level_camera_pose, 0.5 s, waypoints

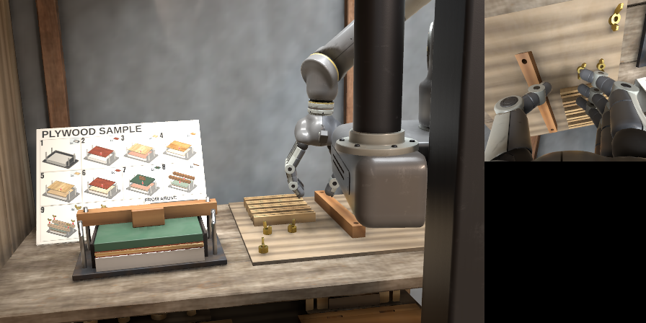R 163 324 1181, -8 100 1, -99 -8 8, 48, tips 0 -37 176, 30 34 178, 0 34 178, -30 34 178. Base. Camera 1265, -1 21 98, 100 3 0
R541581545492600501401492508048t500500500i500500500m500500500r500500500 B500500500

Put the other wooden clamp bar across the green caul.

R561587549493600499401492486048
